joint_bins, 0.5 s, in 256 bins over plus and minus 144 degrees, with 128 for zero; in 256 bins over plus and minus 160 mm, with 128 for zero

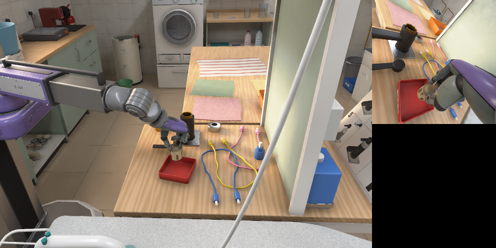R joints 25 92 201 33 -73 -64, 756 -210 118, 2 0 -100, 82 57 1, 18, tips 16 29 122, 23 63 123, 6 61 122, -8 29 68, -17 31 60. Torso joints 672. Base. Camera 847 -997 670, -6 86 -51, 100 5 -3

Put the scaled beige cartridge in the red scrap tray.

128 126 136 129 128 127 9 128 128 128 128 128 128 128 128 128 128 128 128 128 128 128 128 128 128 128
